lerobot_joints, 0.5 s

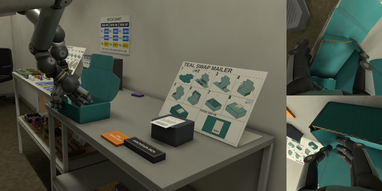R joints 108 -4 -131 108 -77 -28 104, 562 -82 82, 65 -28 -71, -4 92 -39, 9, tips 0 -14 145, 23 13 147, 0 13 147, -23 13 146. L joints 107 12 -122 101 -65 1 25, 528 83 63, 17 11 -98, 86 46 20, 126, tips 0 78 144, 23 -74 147, 0 -74 147, -23 -74 147. Torso joints 753. Base. Camera 82 -1060 367, 61 76 -22, 78 -62 4
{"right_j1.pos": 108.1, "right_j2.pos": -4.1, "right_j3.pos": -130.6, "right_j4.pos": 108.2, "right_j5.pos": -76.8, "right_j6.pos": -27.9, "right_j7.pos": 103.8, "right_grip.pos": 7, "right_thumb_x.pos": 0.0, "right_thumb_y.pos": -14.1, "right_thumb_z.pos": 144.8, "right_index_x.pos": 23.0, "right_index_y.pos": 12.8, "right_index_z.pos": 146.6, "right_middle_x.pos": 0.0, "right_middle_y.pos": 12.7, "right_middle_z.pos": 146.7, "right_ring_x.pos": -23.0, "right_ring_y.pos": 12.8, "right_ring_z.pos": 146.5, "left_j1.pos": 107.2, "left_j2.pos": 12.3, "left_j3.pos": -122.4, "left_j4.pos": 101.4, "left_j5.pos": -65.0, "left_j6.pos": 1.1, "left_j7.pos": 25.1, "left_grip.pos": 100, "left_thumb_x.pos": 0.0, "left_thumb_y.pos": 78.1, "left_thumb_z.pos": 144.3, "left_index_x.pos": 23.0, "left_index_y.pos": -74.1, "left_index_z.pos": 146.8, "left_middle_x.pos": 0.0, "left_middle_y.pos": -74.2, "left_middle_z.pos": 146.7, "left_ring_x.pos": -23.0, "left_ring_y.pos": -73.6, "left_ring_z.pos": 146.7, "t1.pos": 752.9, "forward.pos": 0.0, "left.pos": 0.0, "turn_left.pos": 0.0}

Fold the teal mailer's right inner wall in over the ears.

{"right_j1.pos": 109.8, "right_j2.pos": -5.4, "right_j3.pos": -132.9, "right_j4.pos": 106.7, "right_j5.pos": -74.6, "right_j6.pos": -26.0, "right_j7.pos": 101.8, "right_grip.pos": 16, "right_thumb_x.pos": 0.0, "right_thumb_y.pos": -21.0, "right_thumb_z.pos": 144.8, "right_index_x.pos": 23.0, "right_index_y.pos": 21.5, "right_index_z.pos": 146.3, "right_middle_x.pos": 0.0, "right_middle_y.pos": 19.3, "right_middle_z.pos": 146.7, "right_ring_x.pos": -23.0, "right_ring_y.pos": 19.3, "right_ring_z.pos": 146.4, "left_j1.pos": 105.7, "left_j2.pos": 13.0, "left_j3.pos": -122.7, "left_j4.pos": 98.5, "left_j5.pos": -63.4, "left_j6.pos": 5.0, "left_j7.pos": 20.9, "left_grip.pos": 92, "left_thumb_x.pos": 0.0, "left_thumb_y.pos": 50.7, "left_thumb_z.pos": 151.9, "left_index_x.pos": 23.0, "left_index_y.pos": -74.0, "left_index_z.pos": 146.9, "left_middle_x.pos": 0.0, "left_middle_y.pos": -73.8, "left_middle_z.pos": 146.9, "left_ring_x.pos": -23.0, "left_ring_y.pos": -72.7, "left_ring_z.pos": 147.2, "t1.pos": 751.3, "forward.pos": 0.1, "left.pos": -0.2, "turn_left.pos": 0.0}
